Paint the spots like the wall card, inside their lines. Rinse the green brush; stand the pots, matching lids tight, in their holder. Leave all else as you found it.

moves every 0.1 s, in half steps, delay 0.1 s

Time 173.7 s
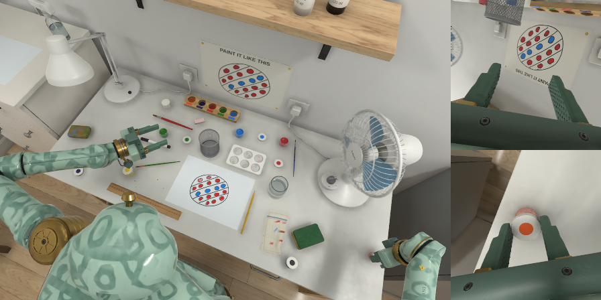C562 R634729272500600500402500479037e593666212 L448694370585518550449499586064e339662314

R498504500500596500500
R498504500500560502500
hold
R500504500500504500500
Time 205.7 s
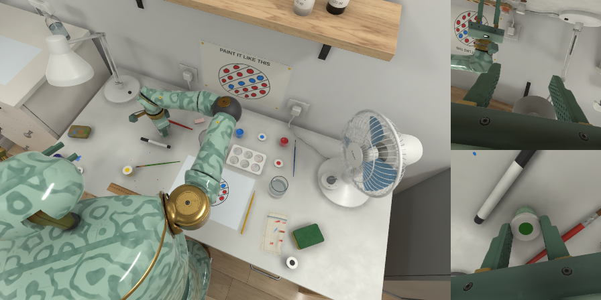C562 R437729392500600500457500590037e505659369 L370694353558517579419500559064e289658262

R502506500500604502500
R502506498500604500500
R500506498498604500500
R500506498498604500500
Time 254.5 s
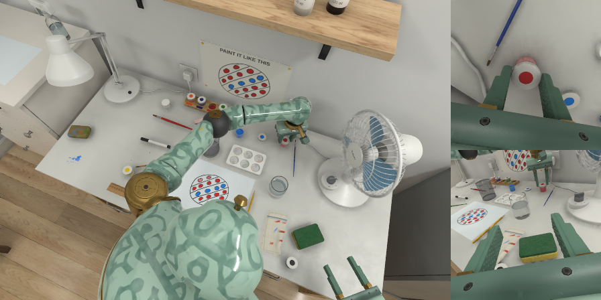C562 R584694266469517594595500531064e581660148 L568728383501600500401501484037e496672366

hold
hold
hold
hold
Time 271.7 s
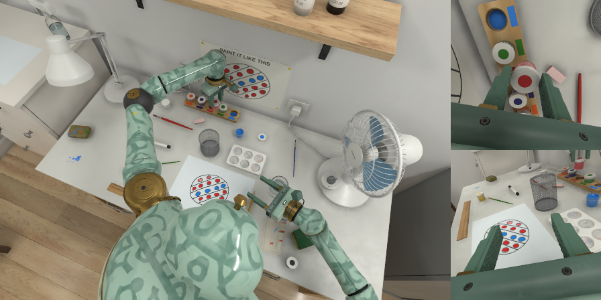C562 R528704325422517561561500579064e599688224 L493712422500600499440500420037e437661378

L489536537502460500500
L497514512502484500500
L500500500502498500500
hold
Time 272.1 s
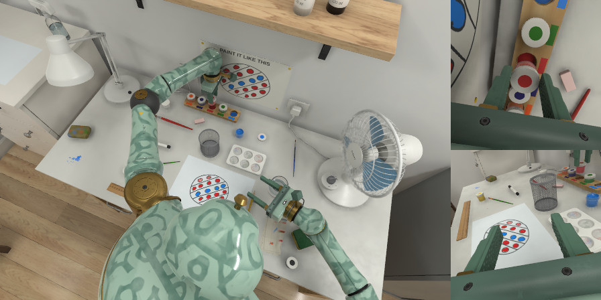C562 R528704325422517561561500579064e599688224 L491718429500600500463500407037e439662378

hold
L504512496
L504524494
L502526496
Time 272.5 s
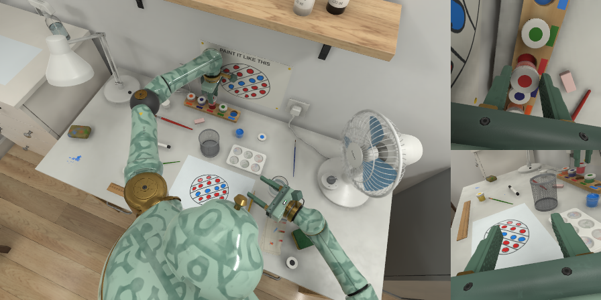C562 R528704325422517561561500579064e599688224 L492720429500600500463500407037e439663378

L500524498
L500524498e500500500
L500522498
L500512500
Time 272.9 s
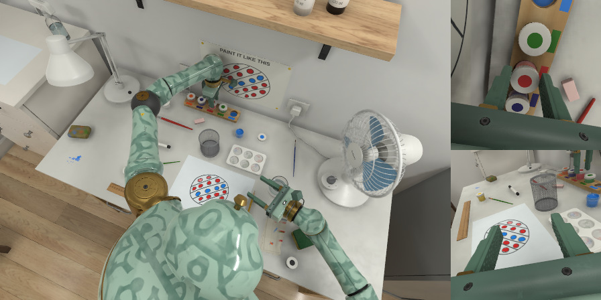C562 R528704325422517561561500579064e599688224 L492725428500600500462500407037e440664378

hold
hold
hold
hold
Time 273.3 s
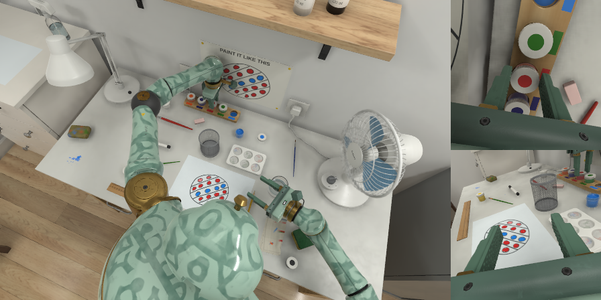C562 R528704325422517561561500579064e599688224 L492726428500600500462500407037e440664378

L500500500
hold
hold
hold
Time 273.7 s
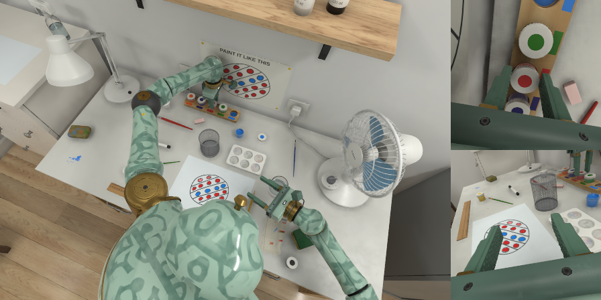C562 R528704325422517561561500579064e599688224 L492726428500600500462500407037e440664378

hold
hold
hold
hold
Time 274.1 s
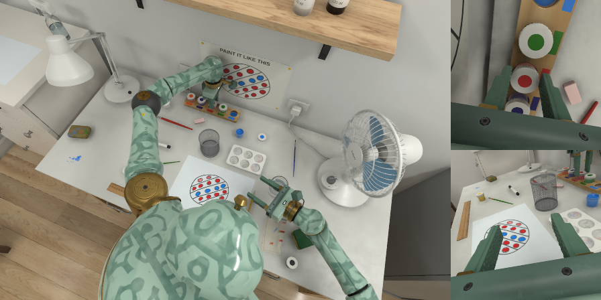C562 R528704325422517561561500579064e599688224 L492726428500600500462500407037e440664378

L500500500500500500510
hold
L500494498
L509458489500492500500
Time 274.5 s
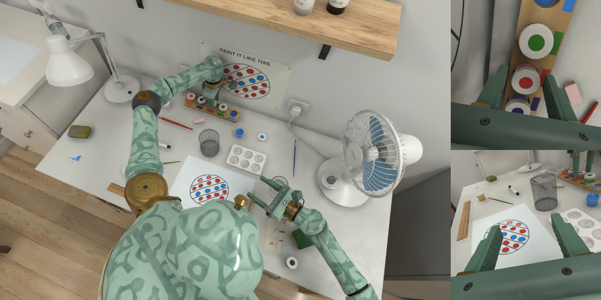C562 R528704325422517561561500579064e599688224 L492726429500600500462500407047e440664378

L526424478500480500500
L555440458500456500500
L583478439500436500505
L599502430500426500500
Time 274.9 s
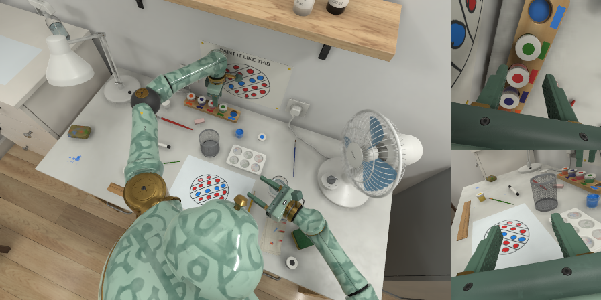C562 R528704325422517561561500579064e599688224 L501715422500600500485500401047e443660379

L600506426500422500500
L598506426500422500500e562486503
L596506426500424500500
L597504428500424500500
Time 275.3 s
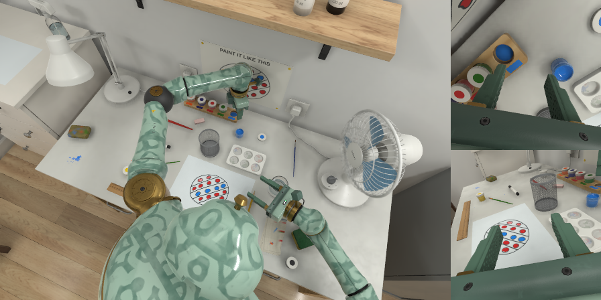C562 R528704325422517561561500579064e599688224 L523717406500600501541501409052e457658380

L597508428500424500500
L585524437500432498500
L568540450500446498500
L538532473500470498500
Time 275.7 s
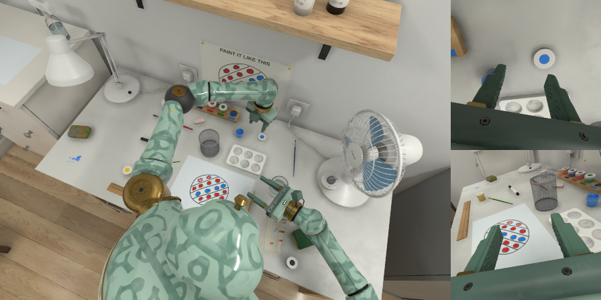C562 R528704325422517561561500579064e599688224 L540719393499600500578501437052e469657378

L511512491500490498500
hold
L498498500500500500500
hold
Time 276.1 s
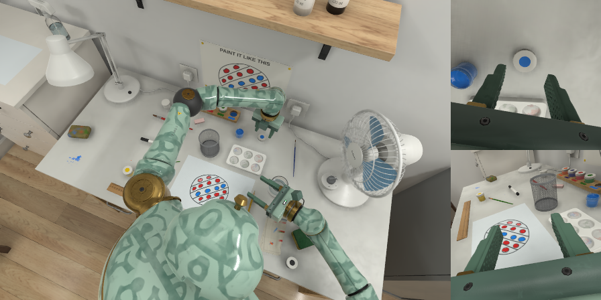C562 R528704325422517561561500579064e599688224 L545724390500600500586500449052e474658377

hold
L498518502
L496538504
L498546502
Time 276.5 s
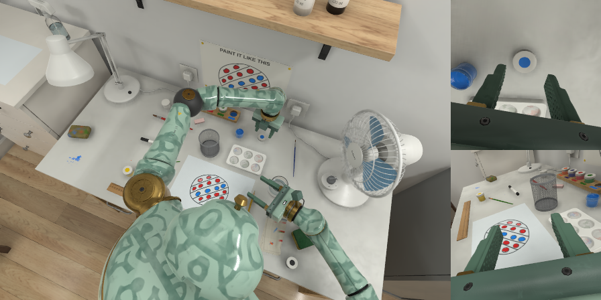C562 R528704325422517561561500579064e599688224 L545727390500600500586500449052e475661377

L500540502
L500526500
L500512498500500500492
L498504498
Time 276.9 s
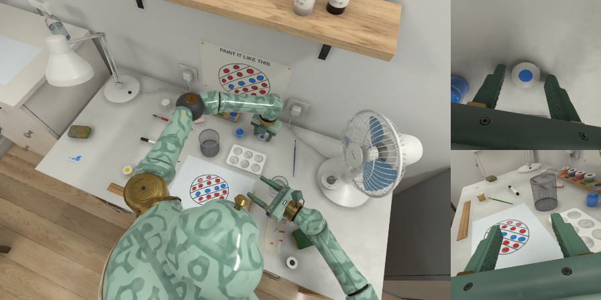C562 R528704325422517561561500579064e599688224 L545734390500600500586500449052e475664377

hold
hold
L500498500500500498460
L500498500500500498460
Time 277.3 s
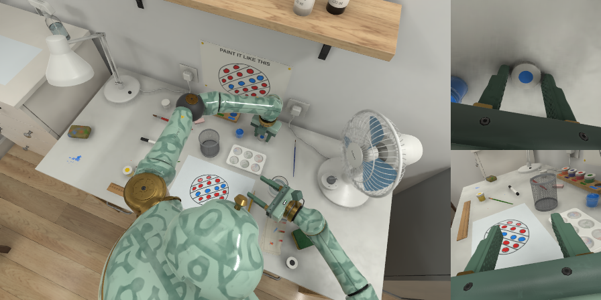C562 R528704325422517561561500579064e599688224 L545735390500600500586500449037e475664377

L500500498500500500490
L500498498500500500490
L498492500500498500490
L488458505500494500500
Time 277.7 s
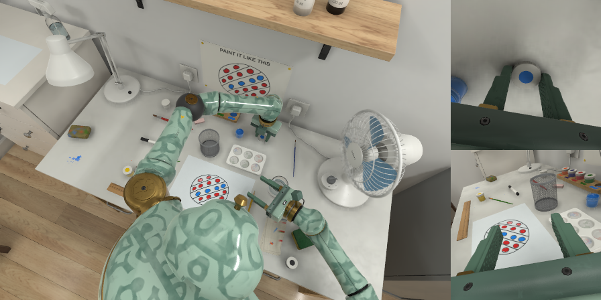C562 R528704325422517561561500579064e599688224 L545734390500600500586500449037e475664377

L475426510500486500500
L446438522500466500500e447458512
L416470533500448502500
L403490540498440502500
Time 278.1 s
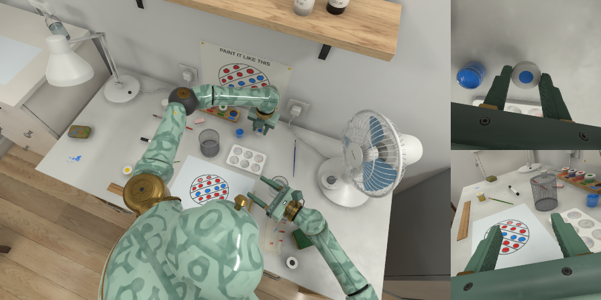C562 R528704325422517561561500579064e599688224 L539724393501600500592500460037e468658378

L407494540500442500500
L442496523500462500500
L479500508
hold
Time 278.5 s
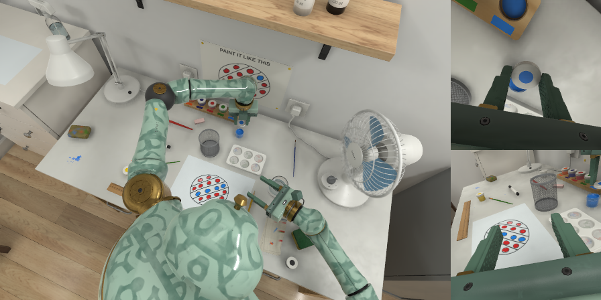C562 R528704325422517561561500579064e599688224 L521722401501600500600499498037e452656380

hold
L498508470
L496518446
L497518460
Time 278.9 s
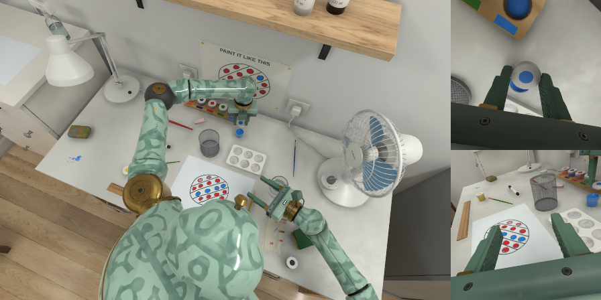C562 R528704325422517561561500579064e599688224 L521724397500600500600500499037e451656380

L497514486
L498514498
L500512498
hold
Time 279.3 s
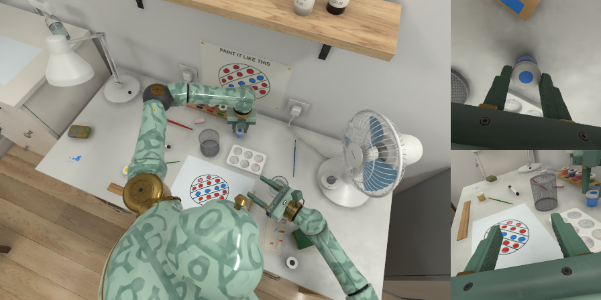C562 R528704325422517561561500579064e599688225 L521727394500600500600500499037e450657380

L500508500
hold
hold
L498504500500544500500
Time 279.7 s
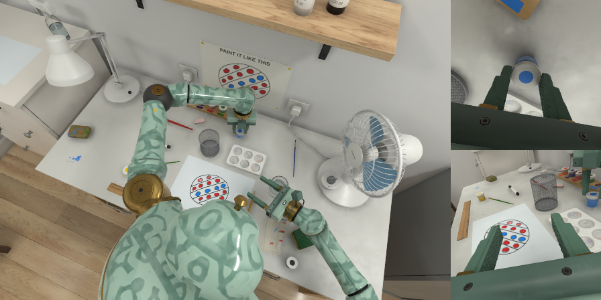C562 R528704325422517561561500579064e599688224 L521727393500600500600500499037e451657380

L498506500500586500500
L500506500498602500500
L500506500498604500500
L500506500498604500500e500508500
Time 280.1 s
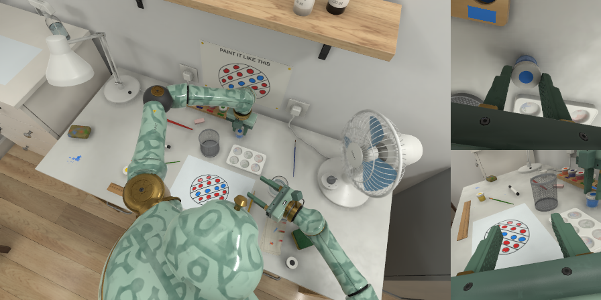C562 R528704325422517561561500579064e599688224 L521727394500600501587500451037e450659380

L498506500498604500500
L500506500498606500500
L500506500498604500500
L500506498498604500500
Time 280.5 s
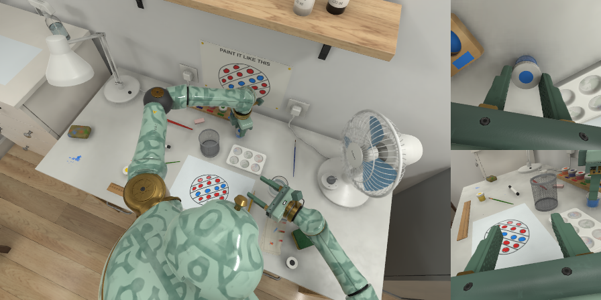C562 R528704325422517561561500579064e599688225 L521727394500600501528501404037e450661380

L500506498498606500500
L500506498498604500500
L500506500498604500500e498508498
L498506500498606500500
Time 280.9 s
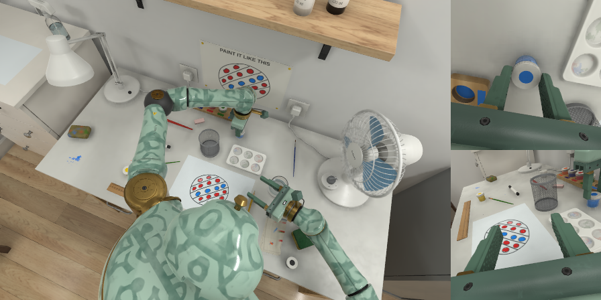C562 R528704325422517561561500579064e599688224 L521728394500600500446500416037e450664379

L500506498498604500500
L500506498498604500500
L500506498498604500500
L500506498500604500500
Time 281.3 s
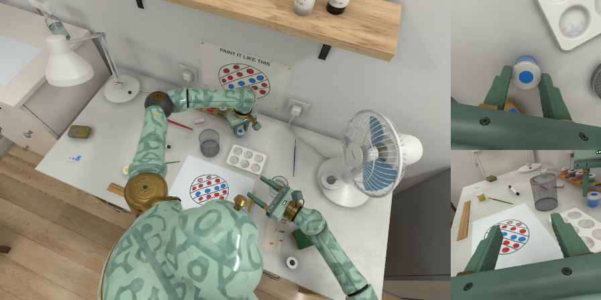C562 R528704325422517561561500579064e599688224 L521728394500600500402500478037e450667379

L500506498500606500500e500508500
L500506498498606500500
L498506498498604502500
L498506498500604502500
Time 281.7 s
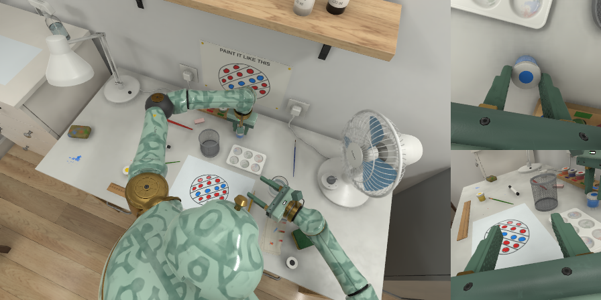C562 R528704325422517561561500579064e599688225 L521728394501600500415500552037e450669379

L498508498500606500500
L498508498498604500500
L498508498500598502500
L498506498500562502500
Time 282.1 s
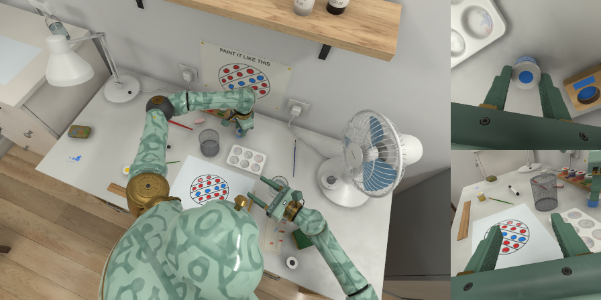C562 R528704325422517561561500579064e599688224 L521728394500600500474500597037e450671379

L498506498500524500500
hold
hold
hold
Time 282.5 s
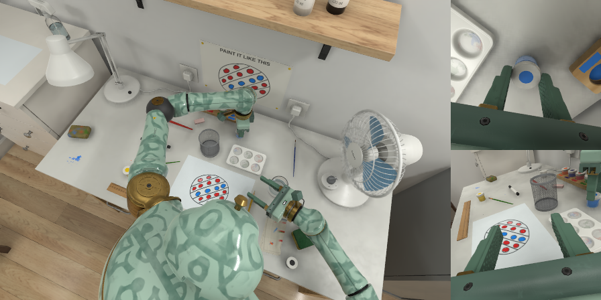C562 R528704325422517561561500579064e599688224 L521728394501600500493500600037e450672379

hold
hold
hold
hold
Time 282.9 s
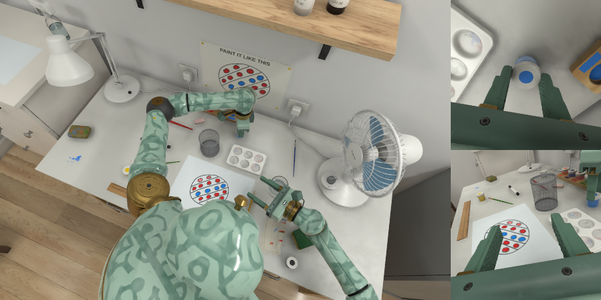C562 R528704325422517561561500579064e599688224 L521728394501600500493500600037e450672379

hold
hold
hold
hold
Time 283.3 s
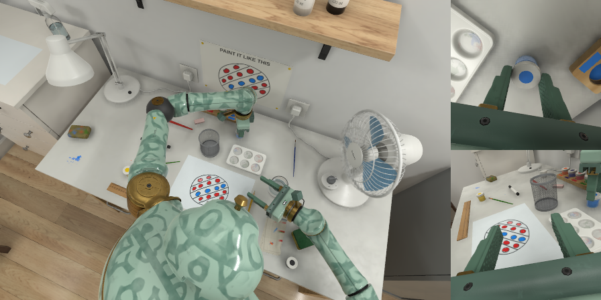C562 R528704325422517561561500579064e599688224 L521728394501600500493500600037e450672379

hold
hold
hold
hold
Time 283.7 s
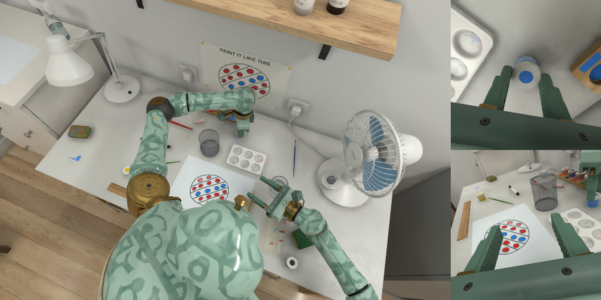C562 R528704325422517561561500579064e599688224 L521728394501600500493500600037e450672379

hold
hold
hold
hold
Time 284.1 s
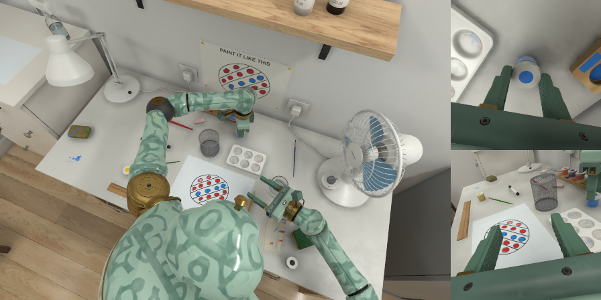C562 R528704325422517561561500579064e599688224 L521728394501600500493500600037e450672379

hold
hold
hold
hold
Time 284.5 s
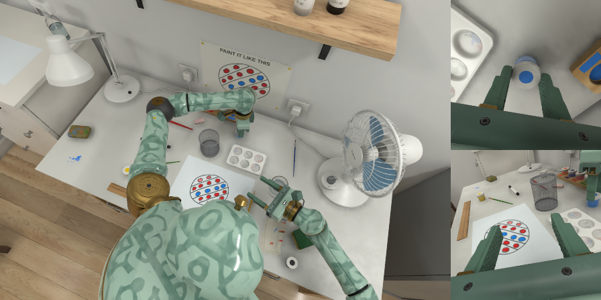C562 R528704325422517561561500579064e599688224 L521728394501600500493500600037e450672379

hold
hold
hold
hold
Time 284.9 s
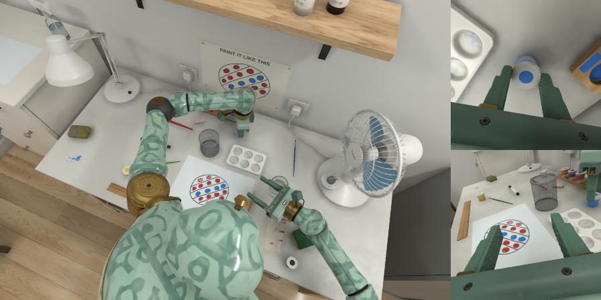C562 R528704325422517561561500579064e599688224 L521728394501600500493500600037e450672379

hold
L498470498500498502500e500480502
L499432492500492502500e500462504
L501414466500464500500
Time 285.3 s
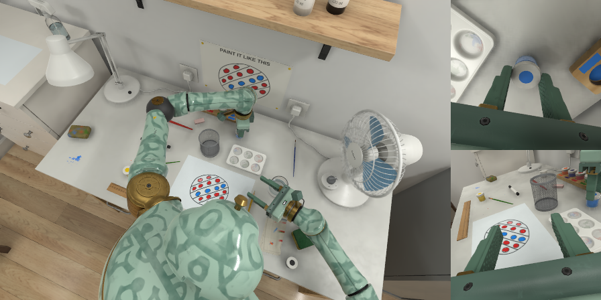C562 R528704325422517561561500579064e599688224 L521724394500600500491500600037e449668379

L503424438498436500500
L503440417498416502500
L503450407500404502500
L502454404500398502500
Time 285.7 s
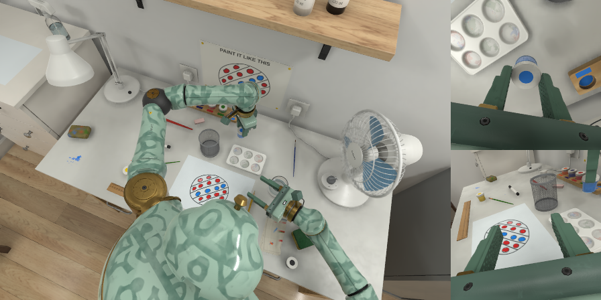C562 R528704325422517561561500579064e599688224 L522709380500600501445500583037e449659380

L504456403498398500500
L504456403498398500500
L504456403498400502500e530436494
L504454403498400502500e537432489
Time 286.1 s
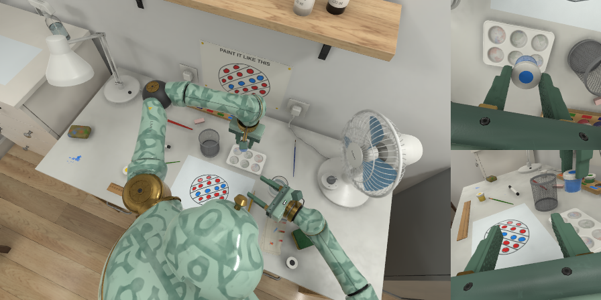C562 R528704325422517561561500579064e599688224 L523699359501600501403500523037e454648379

L504454403500398502500e539434487
L504456403500398502500e540426479
L507462405500402500500
L513486413500416500500
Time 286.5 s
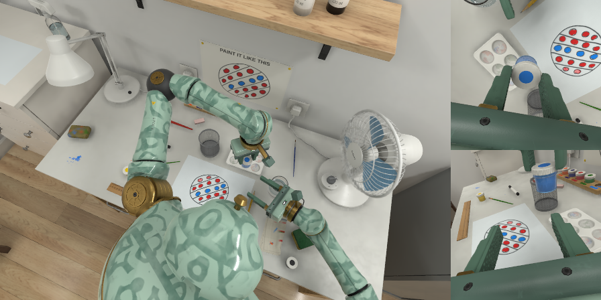C562 R528704325422517561561500579064e599688224 L524691341500600501409500459037e460637376

L518516426498434500500
L524544450498462500500
L524556468
L515538485
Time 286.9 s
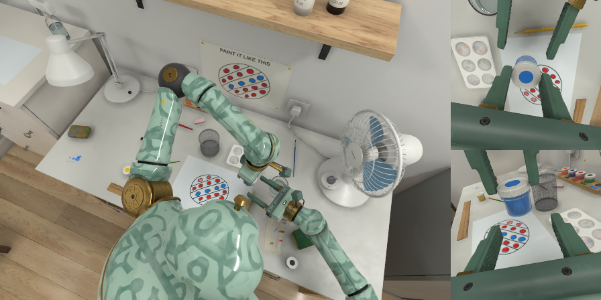C562 R528704325422517561561500579064e599688224 L527693326500600501439500421037e472629371

L506514496500498498500
hold
L498498498500500500500
hold
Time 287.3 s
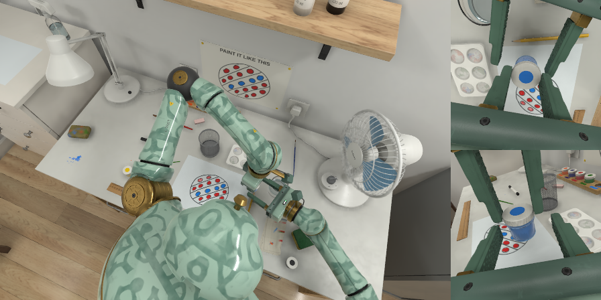C562 R528704325422517561561500579064e599688224 L529699324500600500440500420037e475631371

hold
hold
hold
hold
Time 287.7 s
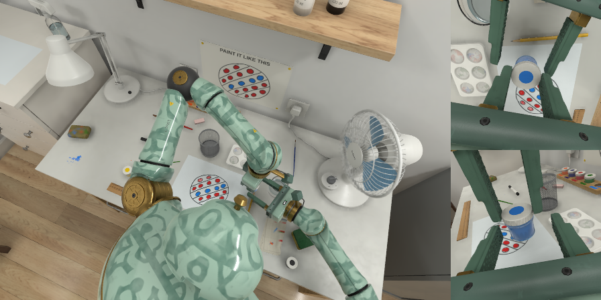C562 R528704325422517561561500579064e599688224 L529698324500600500440500420037e475631371

hold
hold
hold
hold
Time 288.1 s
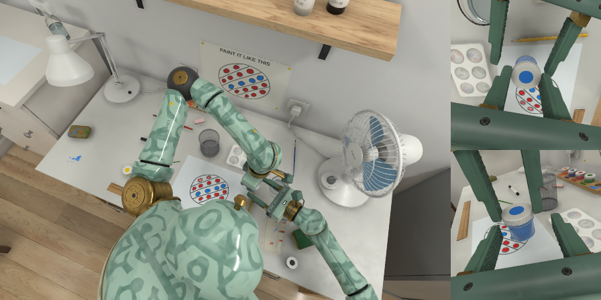C562 R528704325422517561561500579064e599688224 L529698324500600500440500420037e475631371

hold
hold
hold
hold
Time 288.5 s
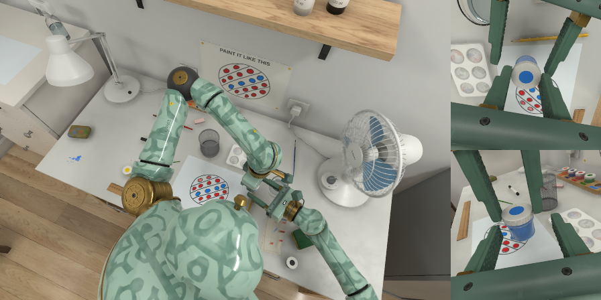C562 R528704325422517561561500579064e599688224 L529698324500600500440500420037e475631371

hold
hold
hold
hold
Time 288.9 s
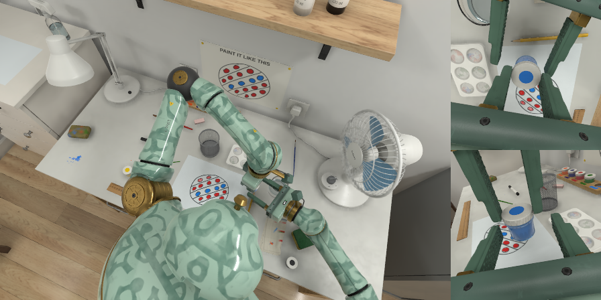C562 R528704325422517561561500579064e599688224 L529698324500600500440500420037e475631371

hold
hold
hold
hold
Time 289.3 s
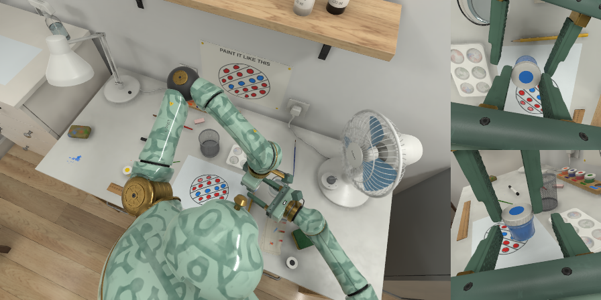C562 R528704325422517561561500579064e599688224 L529698324500600500440500420037e475631371

hold
hold
hold
hold
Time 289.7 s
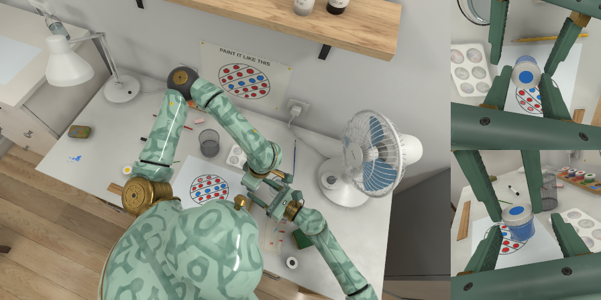C562 R528704325422517561561500579064e599688224 L529698324500600500440500420037e475631371

hold
hold
hold
hold
